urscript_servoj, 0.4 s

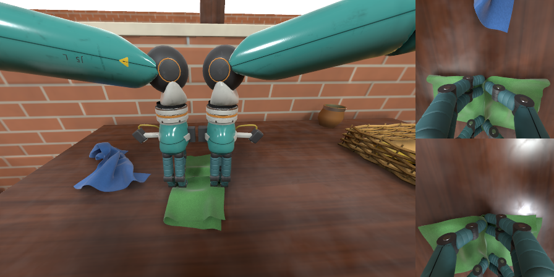R joints 86 31 -85 85 85 -75 -107, 448 -26 16, -5 1 -100, -100 2 5, 0, tips 0 -6 143, 12 8 145, -12 7 145. L joints 80 37 -79 90 -99 79 68, 447 66 15, -5 -1 -100, 100 -2 -5, 0, tips 0 8 142, 12 -8 145, -12 -9 145. Torso joints 479. Base. Head 0 29. Camera 198 0 261, 88 0 -48, 0 -100 0
servoj([1.5009, 0.5455, -1.4922, 1.4875, 1.4915, -1.3023, -1.8661]) # right
rq_move(255) # right
set_thumb([0.000, -0.006, 0.143]) # right
set_index([0.012, 0.008, 0.145]) # right
set_middle([-0.012, 0.007, 0.145]) # right
servoj([1.3886, 0.6446, -1.3707, 1.5631, -1.7261, 1.3773, 1.1801]) # left
rq_move(255) # left
set_thumb([0.000, 0.008, 0.142]) # left
set_index([0.012, -0.008, 0.145]) # left
set_middle([-0.012, -0.009, 0.145]) # left
set_torso([0.479])
set_base([0.000, 0.000, 0.0000])
set_head([-0.0003, 0.4990])

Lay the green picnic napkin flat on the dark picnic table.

servoj([1.5258, 0.5668, -1.4720, 1.5207, 1.5117, -1.3335, -1.8529]) # right
set_thumb([0.000, 0.001, 0.140]) # right
set_index([0.012, 0.001, 0.143]) # right
set_middle([-0.012, 0.001, 0.143]) # right
servoj([1.4153, 0.6642, -1.3526, 1.5935, -1.6983, 1.4100, 1.1934]) # left
set_thumb([0.000, 0.001, 0.140]) # left
set_index([0.012, -0.002, 0.143]) # left
set_middle([-0.012, -0.002, 0.143]) # left
set_head([-0.0003, 0.5019])
